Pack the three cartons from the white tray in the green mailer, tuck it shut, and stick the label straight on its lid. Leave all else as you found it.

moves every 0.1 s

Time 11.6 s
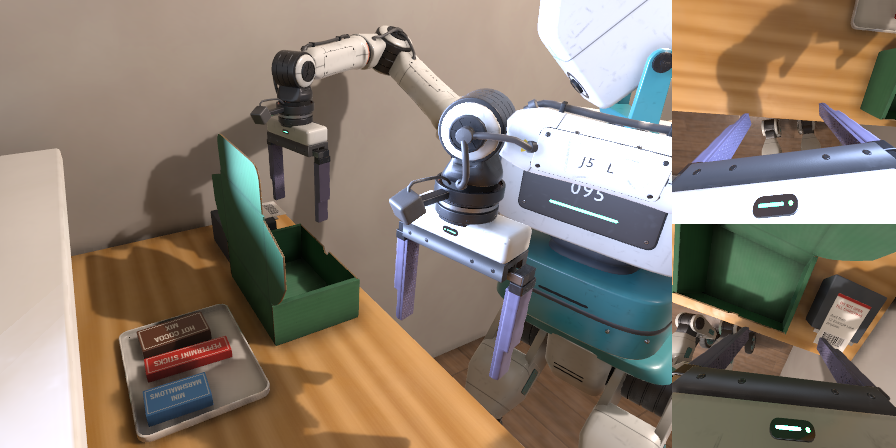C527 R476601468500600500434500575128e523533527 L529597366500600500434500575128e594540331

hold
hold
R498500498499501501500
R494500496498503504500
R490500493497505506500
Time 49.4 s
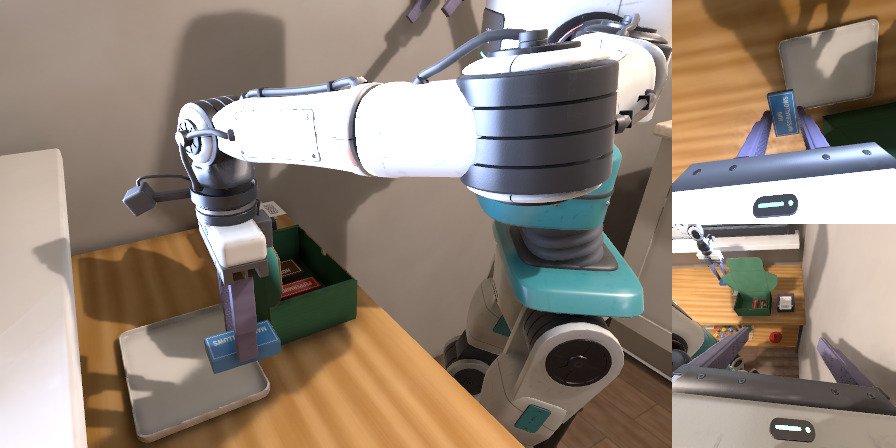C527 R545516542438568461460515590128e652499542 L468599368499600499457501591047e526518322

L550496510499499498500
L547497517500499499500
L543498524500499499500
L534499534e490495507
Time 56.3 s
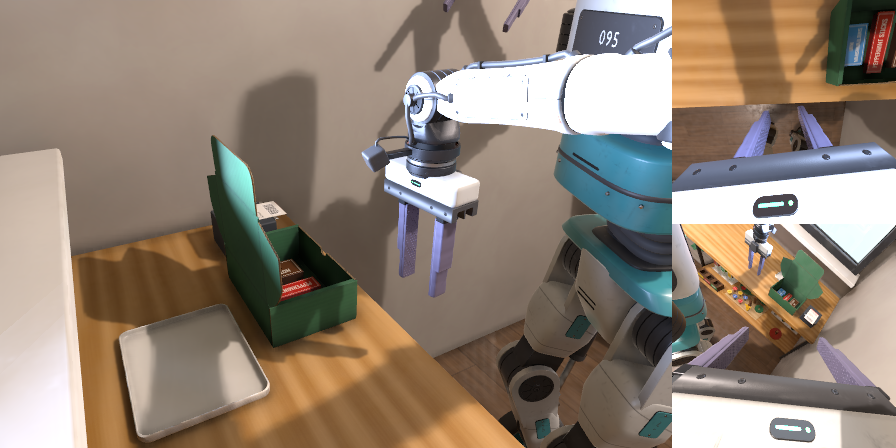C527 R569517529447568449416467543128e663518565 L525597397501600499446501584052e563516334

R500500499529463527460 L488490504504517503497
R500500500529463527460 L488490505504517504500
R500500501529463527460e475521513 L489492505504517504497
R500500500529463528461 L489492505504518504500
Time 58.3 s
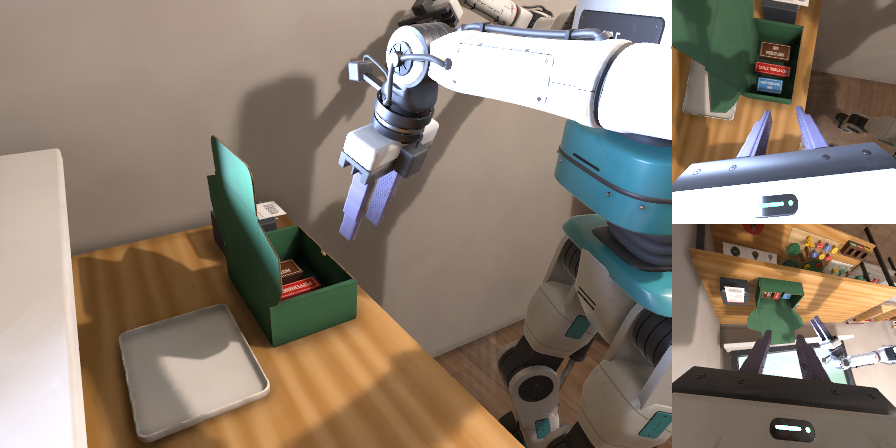C527 R525539503453556432569475432045e623527579 L503579407478592531572494569046e567517329

R458517484509488509500 L490492505501516509500
R461515486511489507500 L490491504500516509500
R465514487512489505500 L489491504500516510500
R469513489513489503500 L489491505500516510500
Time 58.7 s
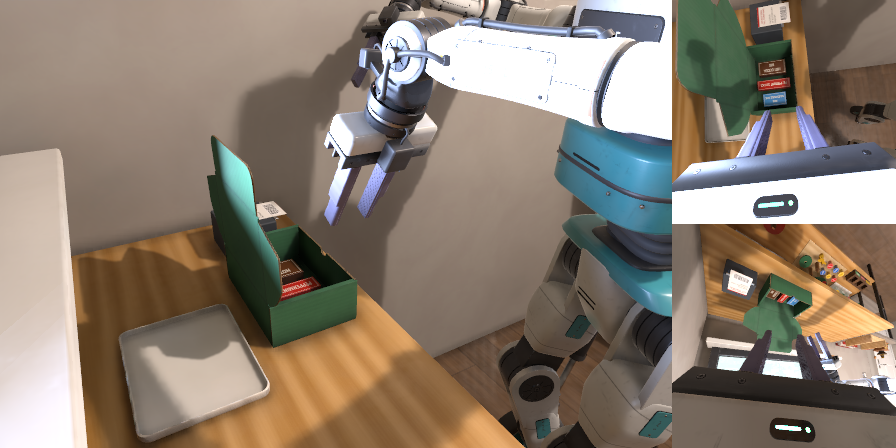C527 R508546497460564434582493444045e602518578 L498575409473589537587505549046e567517329

R473512492513489502500e458482487 L489490505500515510500
R475511493513489502500e462481485 L488489505499514509500
R477511494514489502500 L490490504499512508500
R478511494514489502500 L492493504500509506500
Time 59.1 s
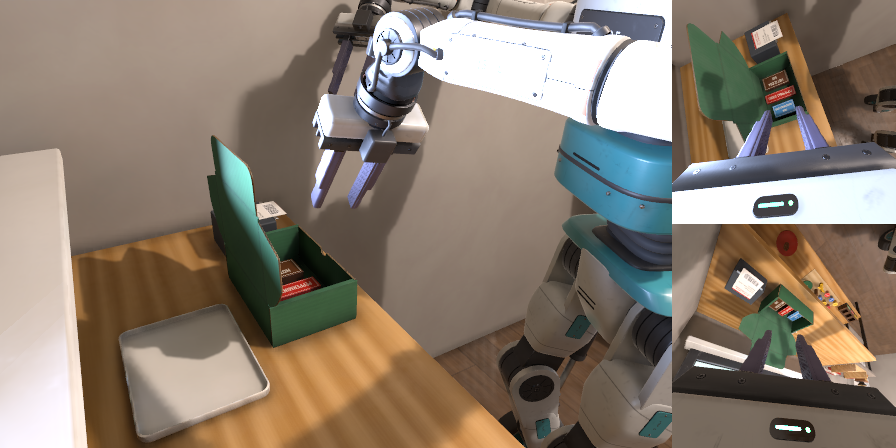C527 R498551493470576442591505459045e584511571 L493570411470586542594517531046e567518330

R480512494513488502500 L495497502500504503500
R480512495513488503500
R480513496513488503500 L500499500
R480512497513488502500
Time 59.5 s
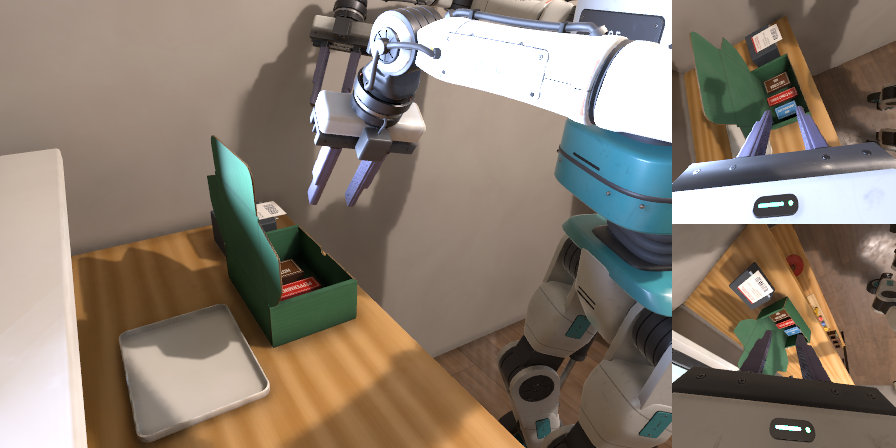C527 R490556491476584451596514477045e570507562 L492570411470585543594519529046e566518330

R480512498513488502500
R480513499513488503500
R479513500513489503500
R479512502513489502500
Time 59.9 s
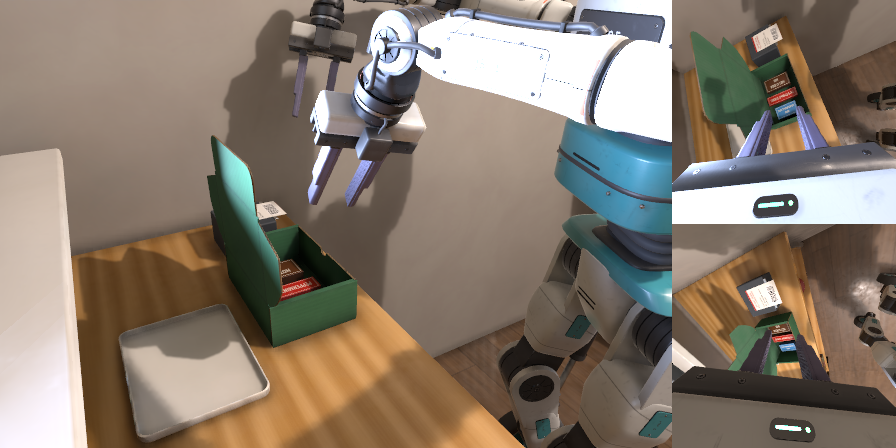C527 R481561491481592465598519498045e559504551 L493570411470585543594519529046e567518330

R479512504514489502500
R479511505514490503500
R480510508514490503500
R481508510514491502500
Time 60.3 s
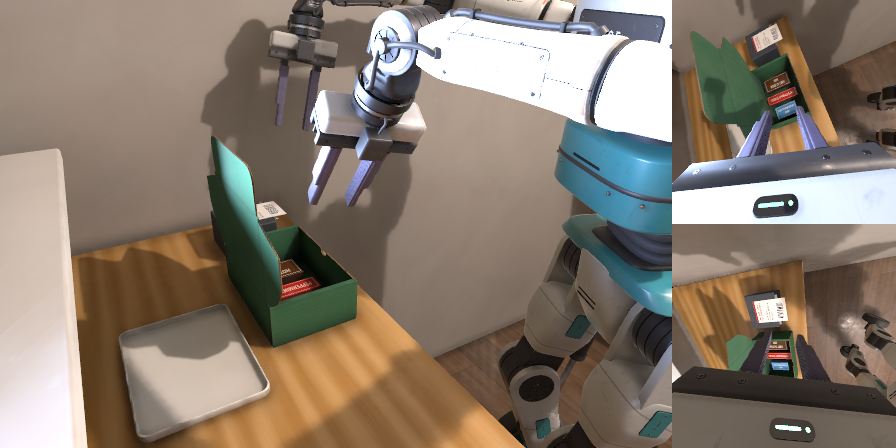C527 R472566493483597482596521519045e551504538 L493570411470585543594519529046e567518330

R484506509512494502500
R489504507509496502500
R494502504506498501500
hold
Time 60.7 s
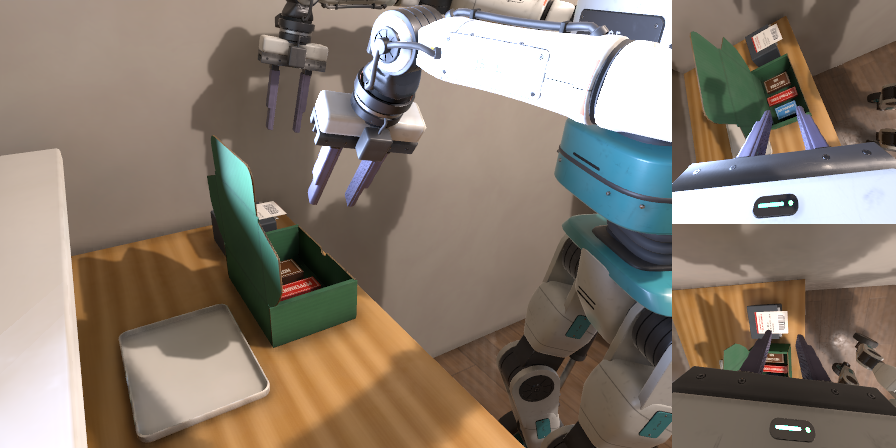C527 R466568496482598495594519529045e547504531 L493570411470585543594519529046e567518330

R500500500
hold
B501500501
B508500511
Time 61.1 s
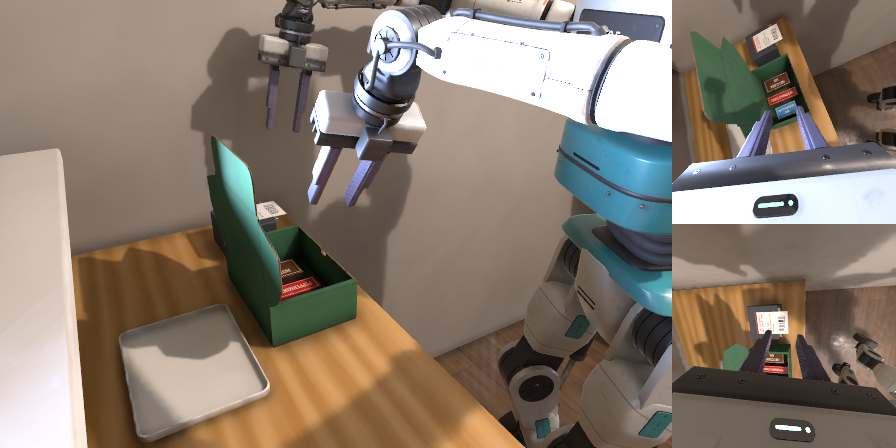C527 R466568496482598495594519529045e547504531 L492570411470585543594519529046e566518330

B520500528
R498501497 L498501498 B532501544
R497502497 B538502553
L499501498 B538502552
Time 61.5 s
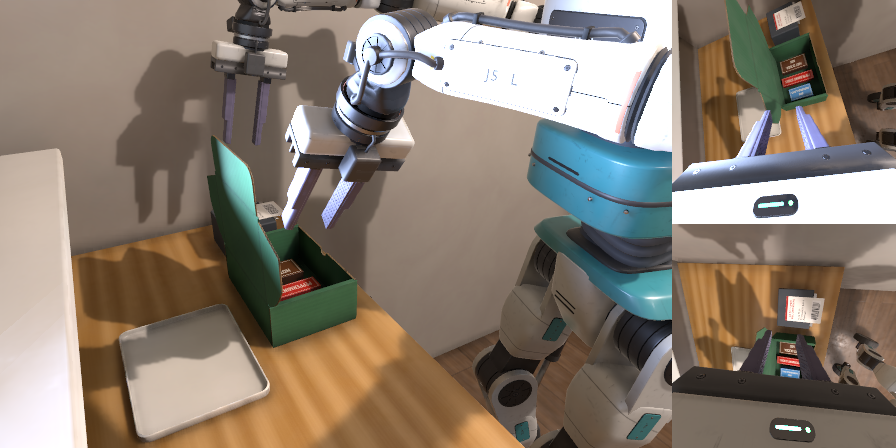C527 R446568470483598492589519542045e525504518 L484570390464585538589519542046e568518321

B531501543
B519501527
L501499502
R502498503
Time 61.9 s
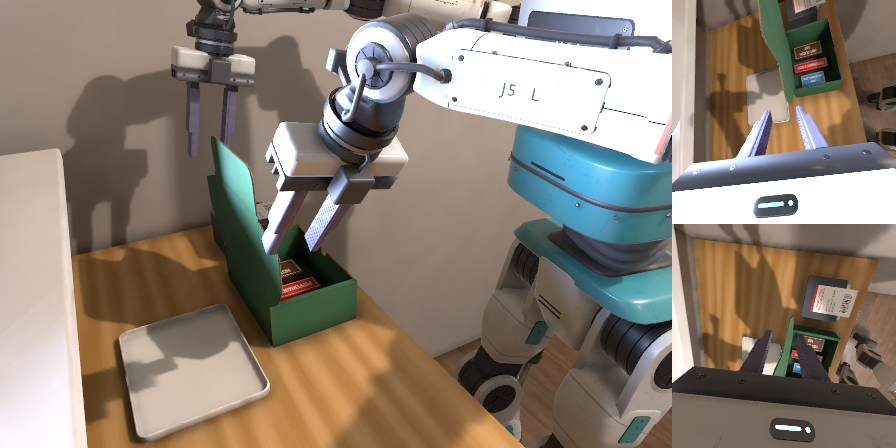C527 R438568456484598492586518548045e509504506 L481570379462585536586519548046e570518315

L501499502
L500500501
hold
hold
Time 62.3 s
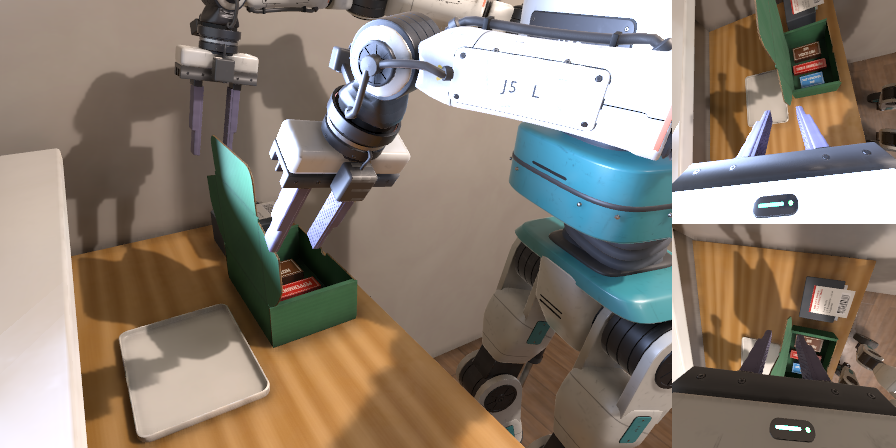C527 R438568457483598491586519547045e510504508 L481570379462585536586519548046e570518315

hold
hold
hold
R500507500 L497510504
R500515500500500500495 L493520509
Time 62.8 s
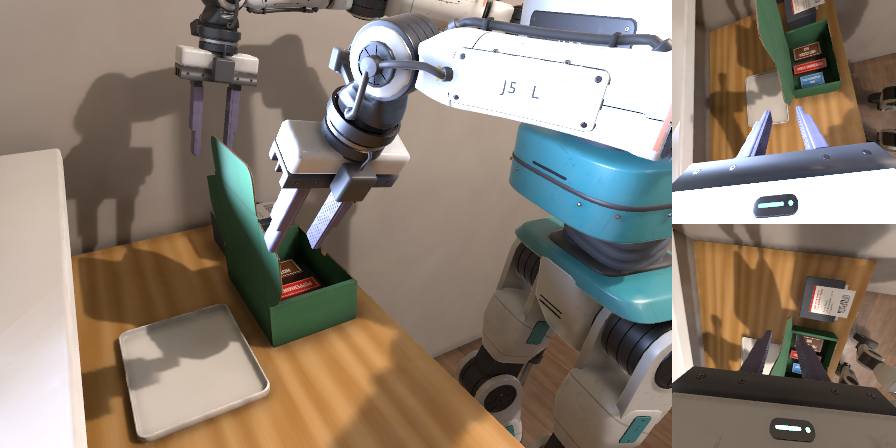C527 R438569457483598491586519547045e510504508 L481571380461585536586519548046e570519315

R499521500500501500500 L491527513500501500500
R499523499500501500495 L490529514500501500495
R500523499 L492528513
R500521500 L492525512500500501495
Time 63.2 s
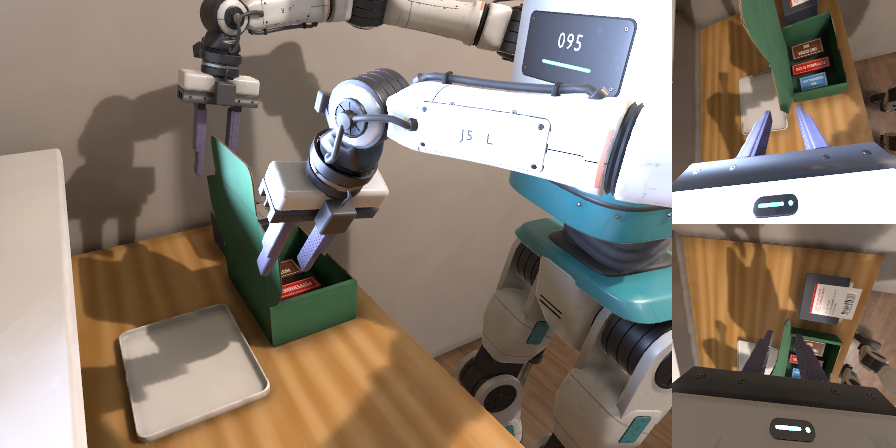C527 R438579457483598491587519547040e509508508 L477584386462585536586519547046e565525320

R501519501499500500495 L493522511
R500516500 L495520510500500500500e492506508
R500510500500500500495 L497512506500500500495
R500503500
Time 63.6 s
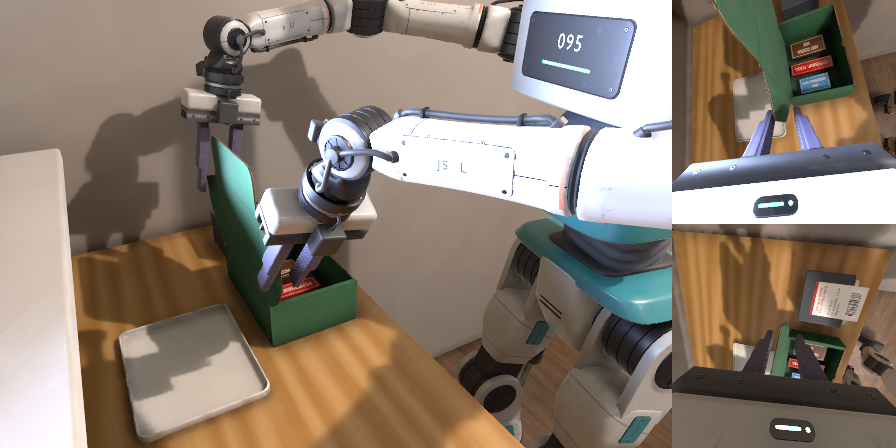C527 R438585457483598491587519546040e509512509 L474592390462585536587519546036e561528323

hold
R500500500500500500495 L501500500500500500495
R500500500
R501500500500500500495 L500500500500500500495
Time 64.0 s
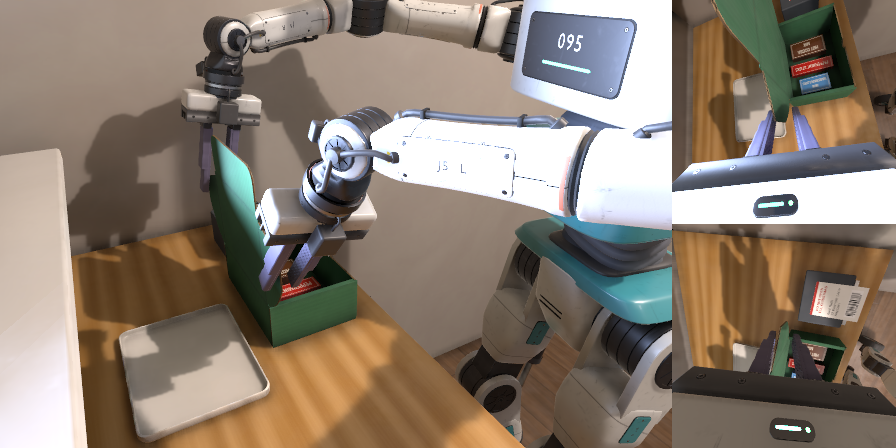C527 R438586457483598491586519546030e509512509 L474592390462585536586519547031e562528323

hold
R500500501500500500495 L500499500500500500495
L500500500
R500500500500500500495 L500500500500500500495
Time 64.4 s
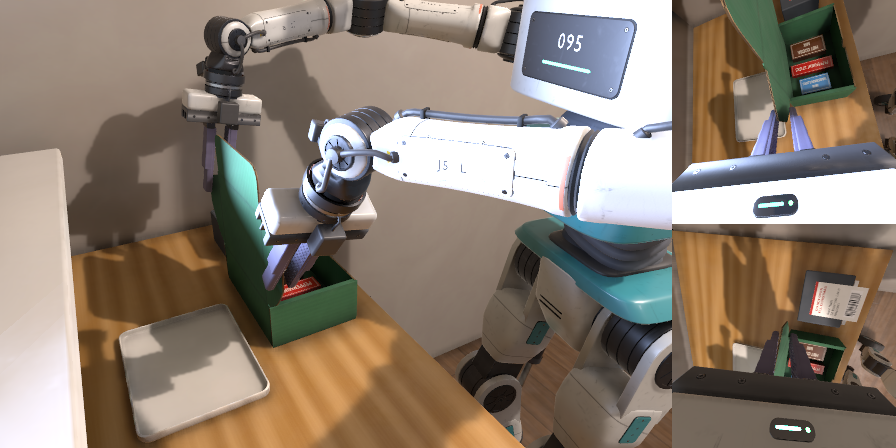C527 R438586457483598491586519546020e509512509 L474592390462585536586519547021e562528323

hold
R500500500500500500495 L500500500500500500495
R502500501 L501500500
R504500502500500500497 L503500501500500500497
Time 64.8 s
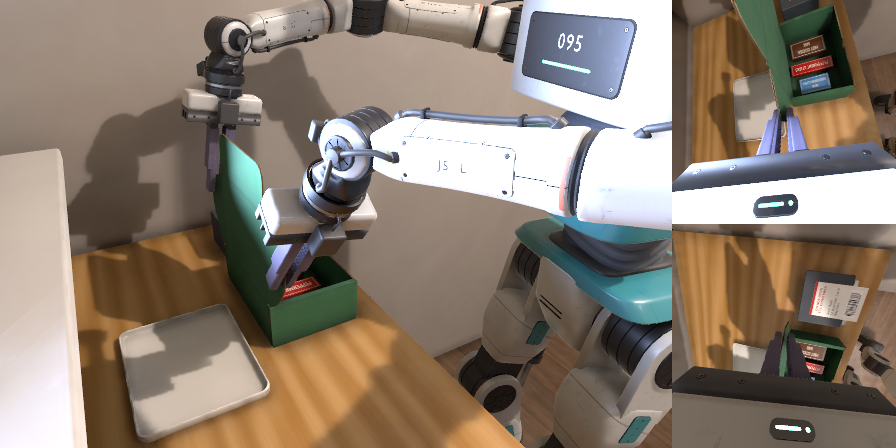C527 R439586458483598491586519546011e509511509 L474592390462585536586519547011e562528323

R505500503 L504500502
R505500503500500500497 L503501502500500500497
R505501503 L504501502
R505501502 L504501502
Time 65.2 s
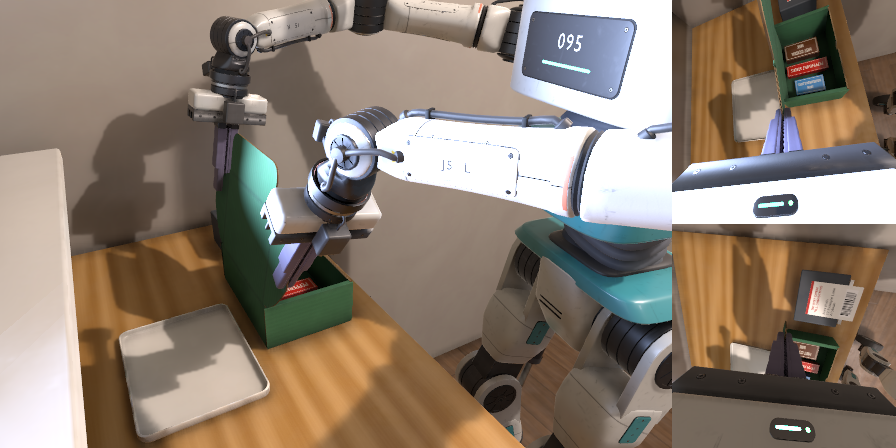C527 R441586459483598491586519546002e510511512 L476592391462585536586519547002e562528322

hold
hold
R500500500500500500504
hold
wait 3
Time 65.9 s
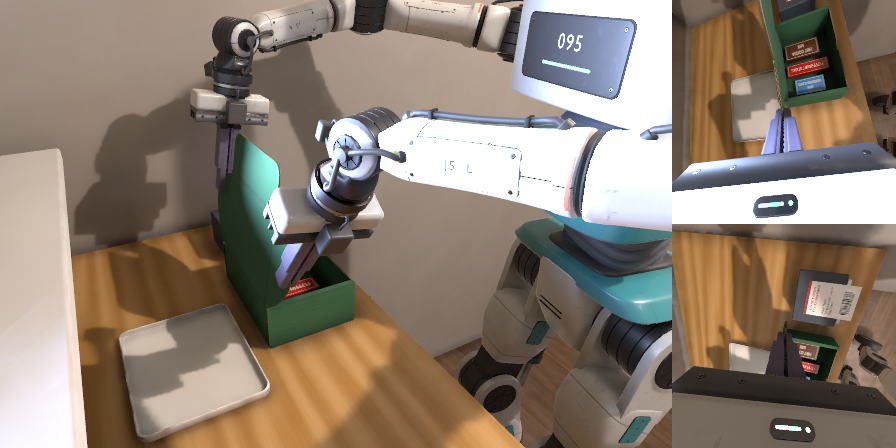C527 R441586459483598491587519546002e510511513 L476592391462585536586519547002e562528322

R502501501499503500500 L502501501500496500500
R503501501498508499500 L504501502501492501500
R504501502498512499500 L505501503502488501500
R505501502497515498500 L506501504503485501500
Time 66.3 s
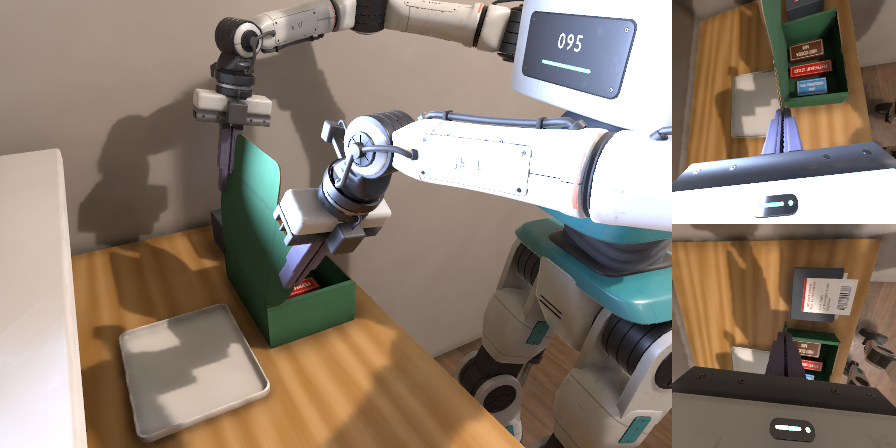C527 R442586460483598491591519536002e510511514 L478592392457584533580519556002e564528321

R506501502497517498500 L506501506503483501500
R507501502497518498500 L506502506503482502500
R507501501497519498500 L506502507503482502500
R507501501497519498500e502495504 L505502507503482501500
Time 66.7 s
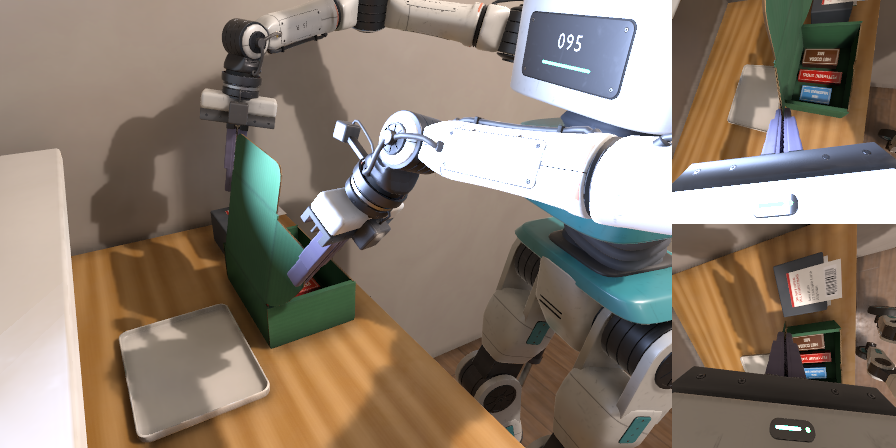C527 R445587460483598491598518510002e511510517 L481593394447581524562518577002e564529321

R506501500497518498500e502494503 L505501508503482501500
R506501499497518498500 L504502508503482501500
R507501499497518498500 L503502508503482501500
R507501498497518498500 L503502508503482501500
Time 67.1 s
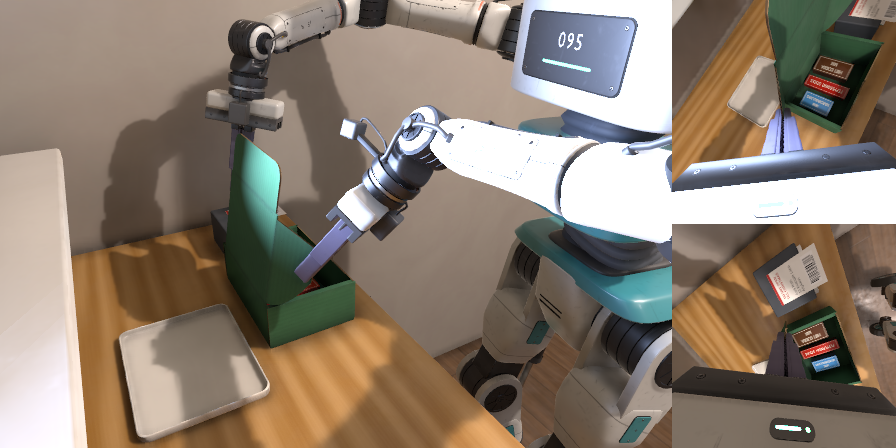C527 R448587460483598491597515482002e512508518 L482593398440579512538515591002e560533325

R506501498497518498500 L503502508503482501500e486506517
R506501498497518498500 L502502509503483501500
R506501498497518499500 L501502509503483501500
R506500497497518499500 L501502509503482501500
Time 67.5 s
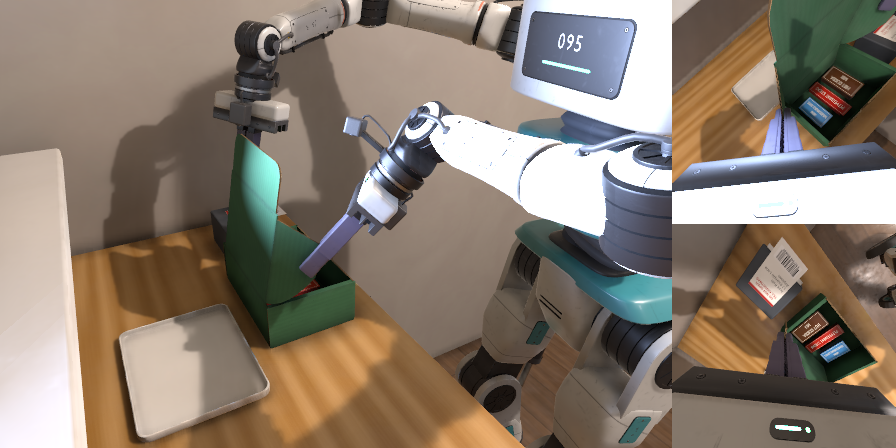C527 R451588459483598491589511455002e512508519 L483594401436577498511511599002e554536333

R506500496496518498500 L500502509503482501500
R505500496496518498500 L500502509503483501500
R505500495497518498500 L499501509503483501500
R505500495497518499500 L499501509503482501500
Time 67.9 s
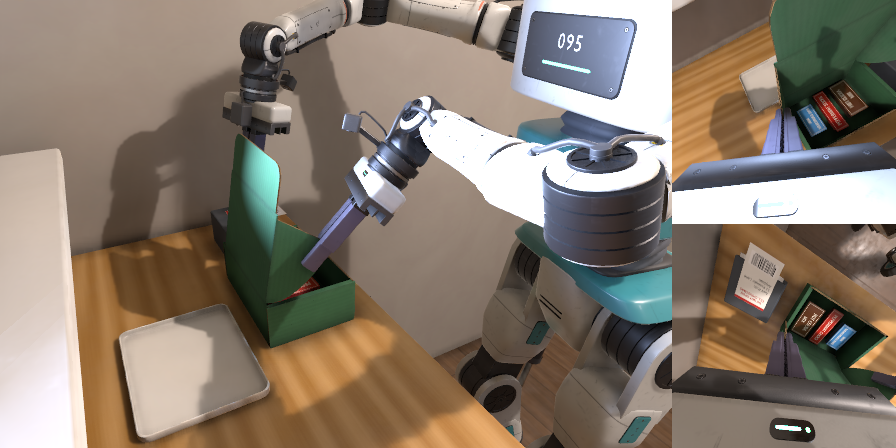C527 R453588458484598491573506432002e512507519 L483594405437576484483506598002e549541344

R505500495497518499500e500495498 L498501508503482502500e490505528
R504500495496518499500e500495498 L498501508503483502500e491503527
R505501495495517500500 L498502508502484504500
R506503497494516503500 L499505508500485506500
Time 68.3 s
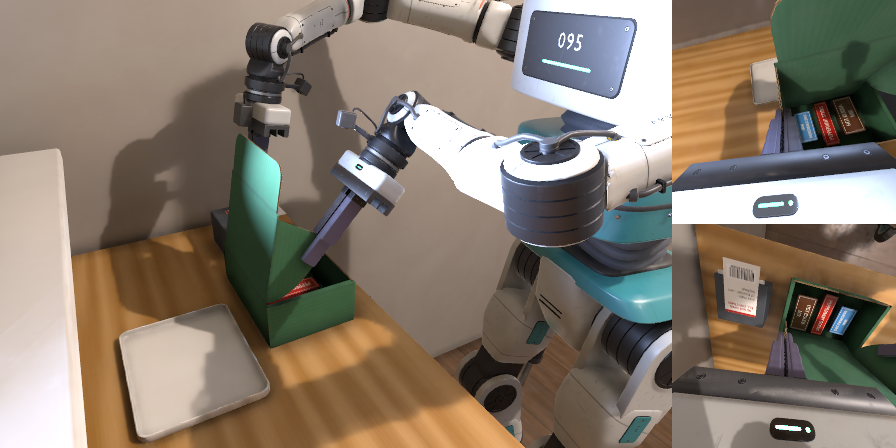C527 R455588455482598490553501415002e513506520 L482595409440574470457501590002e544543357

R508506501493511508500 L502508507497490510500
R509509504492505512500 L505510505494496513500
R509510506493499513500 L507511503492502513500
R507509506495496512500 L507511501492505511500
